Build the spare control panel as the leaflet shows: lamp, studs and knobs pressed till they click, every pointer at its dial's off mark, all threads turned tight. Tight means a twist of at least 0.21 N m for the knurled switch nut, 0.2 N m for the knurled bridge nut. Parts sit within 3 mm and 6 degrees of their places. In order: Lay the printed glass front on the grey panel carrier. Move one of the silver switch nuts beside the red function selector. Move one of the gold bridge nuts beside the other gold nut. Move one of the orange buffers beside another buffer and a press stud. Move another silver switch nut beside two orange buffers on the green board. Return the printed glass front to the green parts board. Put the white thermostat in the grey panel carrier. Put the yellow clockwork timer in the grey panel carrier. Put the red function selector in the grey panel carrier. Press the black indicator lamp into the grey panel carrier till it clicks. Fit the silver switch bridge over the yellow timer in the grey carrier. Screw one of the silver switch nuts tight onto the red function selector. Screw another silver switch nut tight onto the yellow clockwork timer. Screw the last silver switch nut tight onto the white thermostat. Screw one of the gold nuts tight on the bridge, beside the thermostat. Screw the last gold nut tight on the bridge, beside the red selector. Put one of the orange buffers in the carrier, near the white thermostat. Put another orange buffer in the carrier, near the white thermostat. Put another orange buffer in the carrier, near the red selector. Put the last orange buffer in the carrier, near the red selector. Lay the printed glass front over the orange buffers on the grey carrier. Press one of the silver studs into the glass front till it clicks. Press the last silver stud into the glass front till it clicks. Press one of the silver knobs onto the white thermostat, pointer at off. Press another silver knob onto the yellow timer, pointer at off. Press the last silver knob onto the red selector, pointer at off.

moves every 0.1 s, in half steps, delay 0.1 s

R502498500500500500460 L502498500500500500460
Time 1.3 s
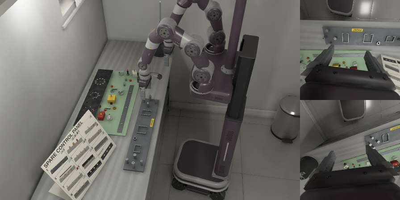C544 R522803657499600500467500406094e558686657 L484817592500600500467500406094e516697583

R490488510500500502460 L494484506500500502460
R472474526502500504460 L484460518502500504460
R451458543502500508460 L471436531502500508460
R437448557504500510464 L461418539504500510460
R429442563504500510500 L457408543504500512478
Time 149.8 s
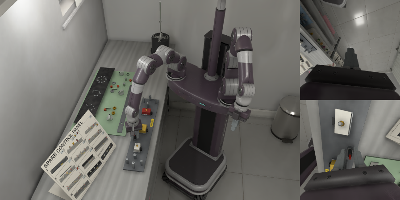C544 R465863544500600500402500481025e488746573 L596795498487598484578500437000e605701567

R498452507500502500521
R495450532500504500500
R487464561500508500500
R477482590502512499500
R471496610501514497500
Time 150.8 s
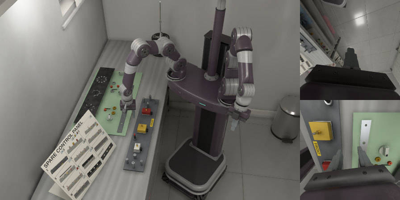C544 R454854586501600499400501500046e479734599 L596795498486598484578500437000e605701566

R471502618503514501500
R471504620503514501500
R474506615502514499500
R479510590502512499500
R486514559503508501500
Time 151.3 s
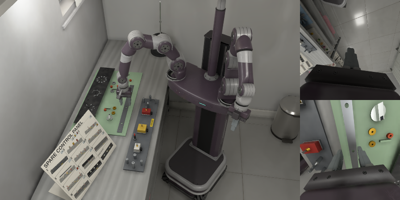C544 R447856614501600499401501513046e473734618 L596795499486598484578500437000e605701566

R494512530
hold
hold
hold
R501498502
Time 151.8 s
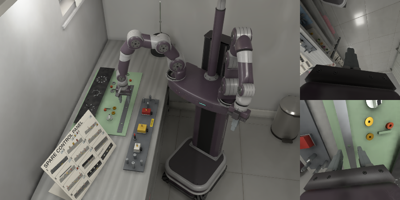C544 R446857618500600500401500514046e472736620 L596795498487598484578500437000e605701567

hold
hold
hold
R504520499500502500500
R506542498
R506550498
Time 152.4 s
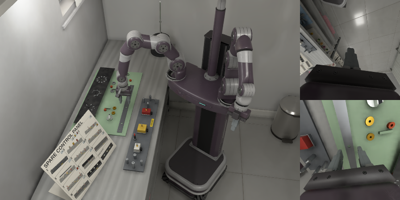C544 R446862618500600500401500515046e470739620 L596795499487598484578500437000e605701567

R503542497498500501500
R504524499
hold
hold
hold
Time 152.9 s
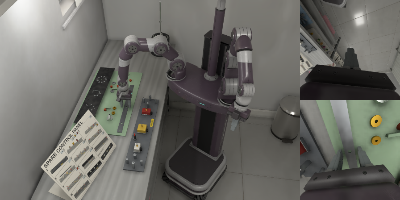C544 R446868618500600500401500515046e467744620 L596795499487598484578500437000e605701567

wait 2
R500500500
hold
R502502499
R502504499
R503506501
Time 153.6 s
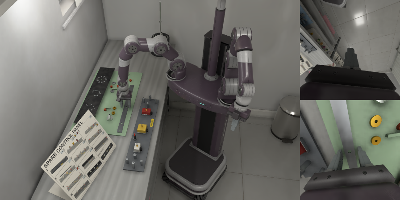C544 R446868617500600500401500515046e467745620 L596795499487598484578500437000e605701567

R501506502
R503504501
R502504499
R502506499
R502498499
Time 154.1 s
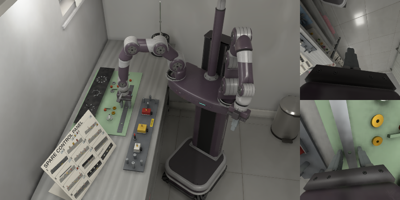C544 R446870618500600500401500515046e466746620 L596795499487598484578500437000e605701567

hold
hold
hold
hold
hold
hold
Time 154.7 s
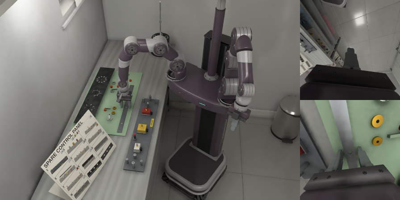C544 R446870618500600500401500515046e467746620 L596795499487598484578500437000e605701567

R500498500500498500460
R500498500501498502460
R500498500501500502460
R500498500500500500490
R500498500500500500490
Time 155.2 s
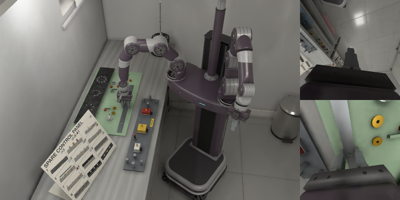C544 R446870618500600500401500514032e467746620 L596795499487598484578500437000e605701567

R501498502500500500490
hold
hold
hold
hold
hold
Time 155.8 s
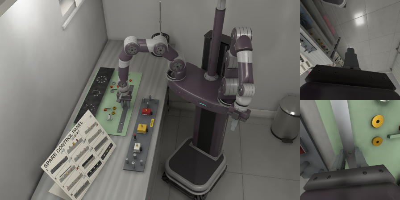C544 R446870618500600500401500514032e466746620 L596795499487598484578500437000e605701567

hold
hold
R503498501
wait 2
R503486501
R503472497
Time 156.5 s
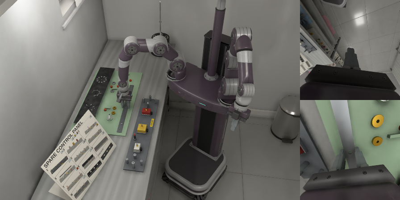C544 R446869618500600500401500514032e467745620 L596795499487598484578500437000e605701567

R512450480
R523434459
R539442429
R553460404500502500500
R562472393
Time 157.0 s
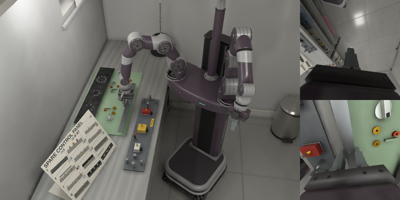C544 R454857604499600500401499516032e476734610 L596795499487598484578500437000e605701567

R561472391500500500500
R559472392499500498500
R559472392
R559472392497500499500
R559474396498500501500
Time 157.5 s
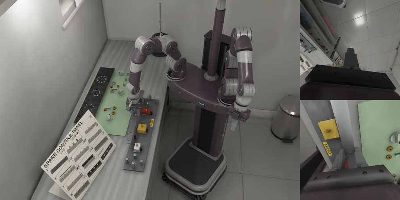C544 R469851576500600501401500517032e489729592 L596795498487598484578500437000e605701567

R549482415
R535490440497500499500
R518494469
hold
hold
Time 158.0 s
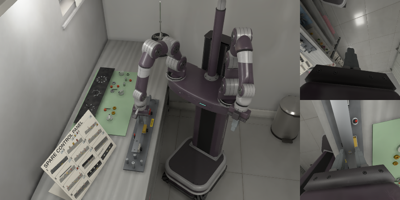C544 R476849562500600500402500518032e496728585 L596795498487598484578500437000e605701567

hold
hold
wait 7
R501498502
R501502502
R501504502
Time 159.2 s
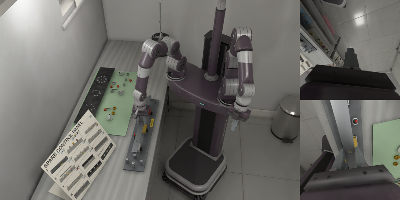C544 R476849563500600500402500518032e496729585 L596795498487598484578500437000e605701567

R501506502
R501506502
R501506502
R501506502
R501508502
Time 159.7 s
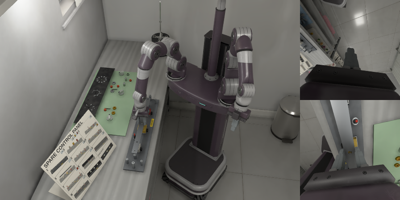C544 R476852563500600500402500518032e494731584 L596795498487598484578500437000e605701567

R500508500
R500506500
R503506501
R503506503
R501506504
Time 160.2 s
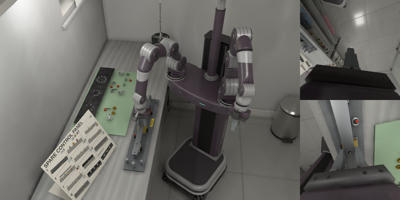C544 R476855562500600500402500518032e493733582 L596795498487598484578500437000e605701567

R501506502
R501506502
R501506502
R501508502
R503508501
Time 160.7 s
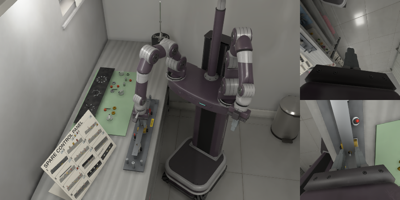C544 R476858563500600500402500518032e492735581 L596795498487598484578500437000e605701567

R503506501
R503506501
R503506501
R503504501
R503502503
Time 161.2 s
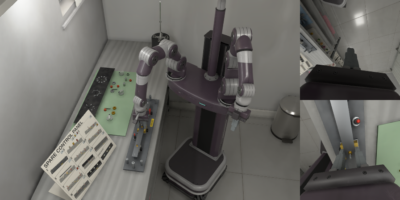C544 R476860562500600500402500518032e491737580 L596795498487598484578500437000e605701567

hold
R501496502
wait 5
R503498503500500500512
hold
hold
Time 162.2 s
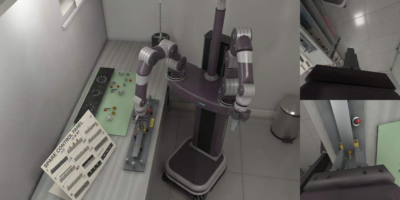C544 R476860562500600500402500518043e491737580 L596795498487598484578500437000e605701567

hold
hold
R501494502
R500486504
R489480528502490499500
R474478559502478499492
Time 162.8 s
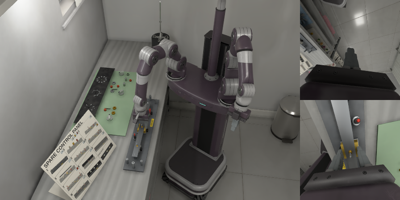C544 R476858563500600500401500517044e491735582 L596795498487598484578500437000e605701567

R459484589500466500500
R452492609500460500500
R448498616500458500500
R448498616500456500500
R449498618500456500500
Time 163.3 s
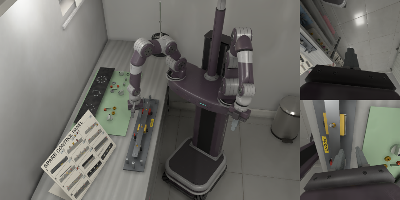C544 R464856588500600500401500485036e481732601 L596795498486598484578500437000e605701566

R449498618503456501500
R449498618503456501500
R447498619503456501500
R447498619503456501500
R447498619502456499500
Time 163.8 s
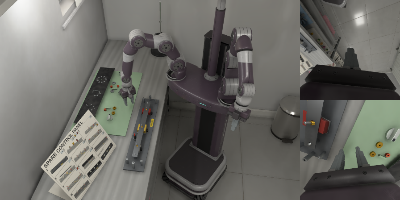C544 R450856618500600499415500448036e474733623 L596795499486598484578500437000e605701566

R446498617502456499500
R446498617503458501500
R449498618503458501500
R447498619503456501500
R447498619503456501500
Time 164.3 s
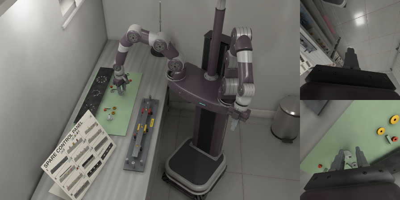C544 R436855648501600499441500419036e470739643 L596795499486598484578500437000e605701566

R446498617503456501500
R446498617503456501500
R448498614501458502500
R459504593501466502500
R472512566503476501500
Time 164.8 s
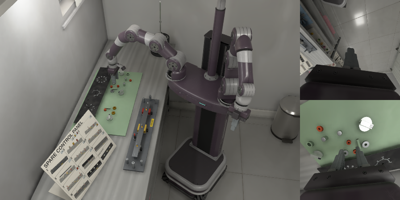C544 R422855678500600499475499403036e467751658 L596795499486598484578500437000e605701566

R486510535503486501500
R494504513
hold
hold
hold
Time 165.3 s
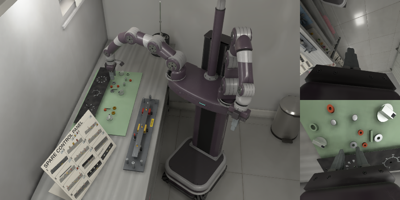C544 R420857685500600500484500401036e467755660 L596795499487598484578500437000e605701566

hold
hold
hold
R501498497
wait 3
R503518490500474500500
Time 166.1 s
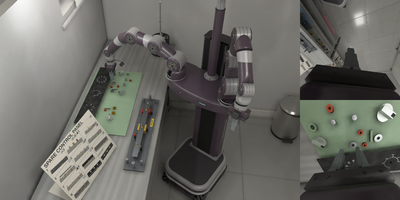C544 R420857684500600500484500401036e466755660 L596795499487598484578500437000e605701566

R506538483500450500500
R508550482500450500500
R506546487500462500500
R503532492500478500500
R503514497500492500485
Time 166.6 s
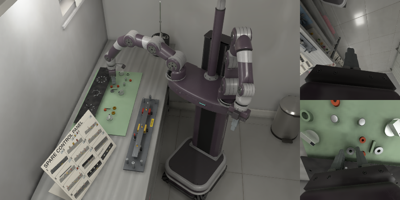C544 R421868681501600500518500402036e464761660 L596795499487598484578500437000e605701566

R502504499
hold
hold
hold
R500498500501500502494
hold
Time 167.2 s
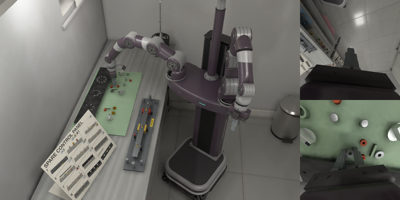C544 R421869681501600500519500402025e464762660 L596795499487598484578500437000e605701567

hold
hold
R502488499
R504476494500496500500
R519466476499476498500
R537464451499452498500
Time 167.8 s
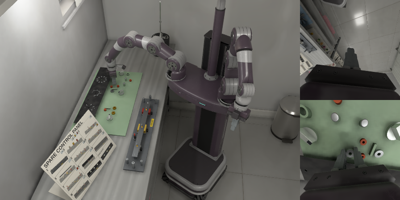C544 R421866681500600500522500402025e465757658 L596795499487598484578500437000e605701566

R553468430500428500500
R561476419497414499500
R565480413497408499500
R567482412497406499500
R567482412499406498500
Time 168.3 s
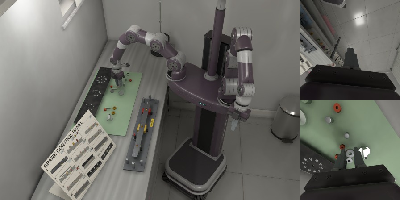C544 R435860662499600500580501439025e470742648 L596795499487598484578500437000e605701567

R567482412499408498500
R567482412499408498500
R567482412497406499500
R567482412497406499500
R565482413497406499500
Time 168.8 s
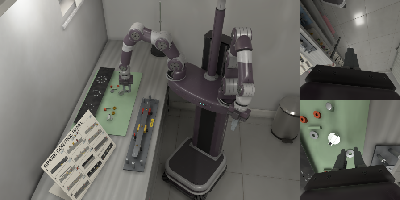C544 R452855639499600501598500519025e476732634 L596795499487598484578500437000e605701567

R565482413497406499500
R567482412499406498500
R565482413499408498500
R565482413497408497500
R566482415497406497500
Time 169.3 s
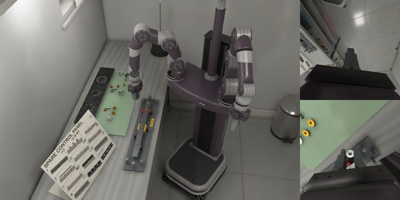C544 R468851617499600501552500586025e485725617 L596795499487598484578500437000e605701567

R563484418499410498500
R550490434499428498500
R537496451497448499500e530498467 Le500498500
R520500475497472499500e517502483
hold
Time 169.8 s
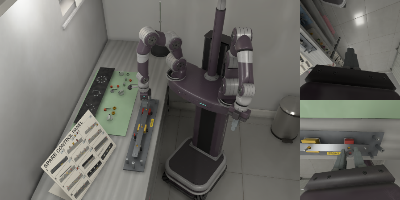C544 R482848600500600500490500600025e493723606 L596795498487598484578500437000e605701567

hold
hold
hold
hold
hold
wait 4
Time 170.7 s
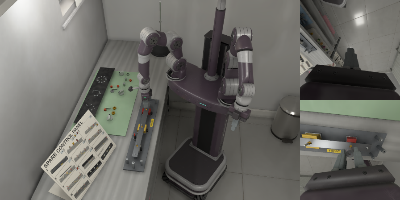C544 R482848599500600500489500599025e493723606 L596795498487598484578500437000e605701567

hold
R498500505
R498504505
R500508504
R501510502e500510500 Le500498500
R501510502e500510500
R500508500e500510500
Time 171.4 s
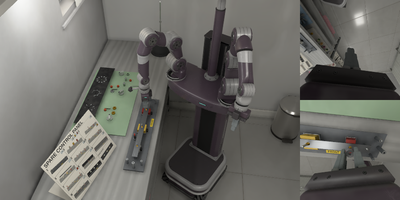C544 R481850600500600500489500599025e492725606 L596795499487598484578500437000e605701566

R500508500e503510501 Le501502502
R501508502e500510500
R501508502e503510501 Le499496498
R500510500e500512500
R500510500e503512501 Le500498500
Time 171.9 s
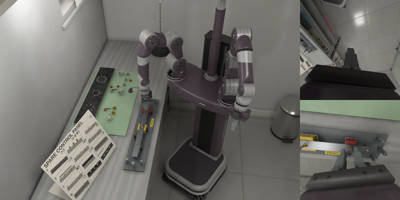C544 R481853600500600500489500599025e492728606 L596795499487598484578500437000e605701566

R503510501e500512500
R503508501e503510501 Le500498500
R500508500e503510501
R500510500e503512501 Le501502502
R500510500e503512501 Le501500502
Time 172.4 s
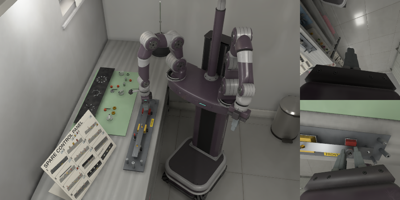C544 R481856600500600500489500599025e493731606 L596795498487598484578500437000e605702567

R501508502e503510501 Le500496500
R500506500e503508501 Le499496498
hold
R500498500
hold
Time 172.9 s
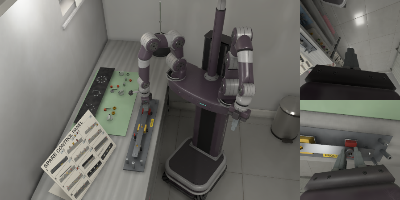C544 R481857600500600500489500599025e493732607 L597795499486598484578500437000e605701566

hold
hold
hold
hold
R501498502501546502500e506502504
R501500504501594502500
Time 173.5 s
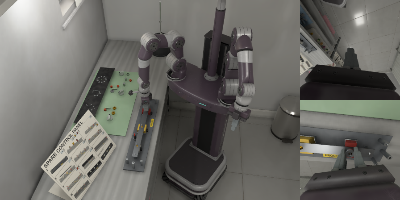C544 R481857600500600500492500600025e494732607 L596795499487598484578500437000e605701566

R501500504501616502500e508502505 Le501500502
R503500503500616500500
R503500501500616500500e503502501
R503500501502616499500e503502501
R503500501502616499500
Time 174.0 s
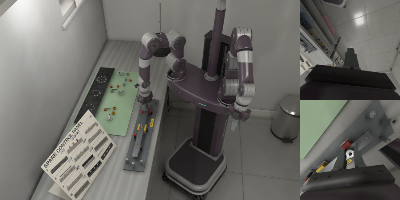C544 R481857601500600500581500558025e495732608 L596795499487598484578500437000e605701567

R503500501500618500500
R502500499500618500500
R502500499500616500500e504500500 Le500498500
R503500497500616500500
R503500497500616500500e506502500
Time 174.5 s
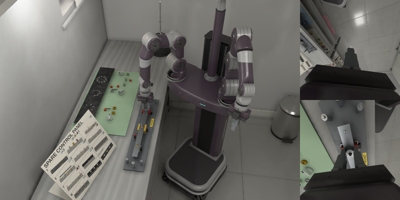C544 R482857601500600500591500458025e496732608 L597795499487598484578500437000e605701567

R501500497500616500500
R501500497500618500500e506502500 Le501500502
R500500496500618500500
R500500496500616500500e504502499 Le499496498
R499500496500616500500
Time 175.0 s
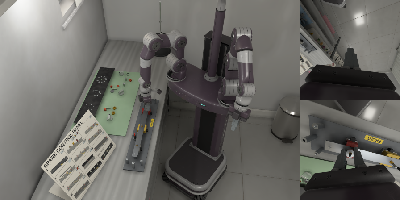C544 R483857600500600500508500400025e497733608 L597795498487598484578500437000e605702567

R499500498501618502500e504502500 Le500496500
R497500499501616502500
R497500499500616500500
R497500499500616500500
R497500499501618502500
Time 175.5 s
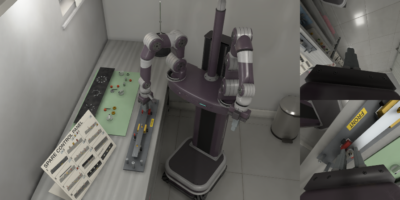C544 R482858599500600500417500444025e497733608 L597795498486598484578500437000e605701566

R498500501501618502500
R498500501500616500500
R499500503500616500500
R499498503500610500500
R499498503500570500500
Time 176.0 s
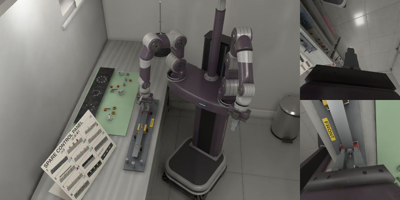C544 R482858599500600500410500544025e496733607 L596795498487598484578500437000e605701566

R498498501502526499500
Re505502502 Le500498500
R500498500500500500500
hold
hold
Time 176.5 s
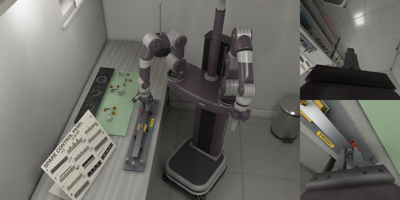C544 R481858600500600500422500562025e497733608 L596795499487598484578500437000e605701566

R500500500500502500510
R500500500498494501500
R501500502498454501500
R504498505500410500500
R504498505500388500500
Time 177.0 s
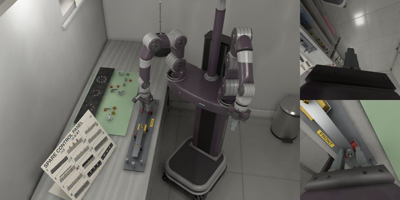C544 R481858600500600500410500544035e497733608 L596795498487598484578500437000e605701566

R503500501500384500500
R500500500500384500500
R500498500500384500500
R501498502500382500500e503500503
R500500500500382500500
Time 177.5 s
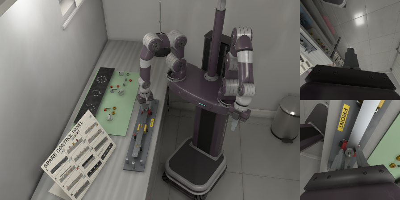C544 R482858600500600500417500444035e497733608 L596795498487598484578500437000e605701567

R500500500499384498500e503502503 Le501502502
R500498500499384498500
R501498502500384500500
R503500501500382500500
R502500499500382500500e500500500 Le500498500
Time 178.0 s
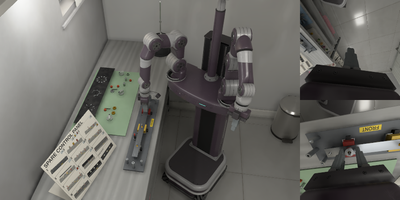C544 R482858600499600500508500400035e497733608 L596795498487598484578500437000e605702567

R500500500500384500500
R501498502500384500500e501500502
R501498502500382500500
R500498500500382500500e503500503 Le500498500
R500500500500384500500
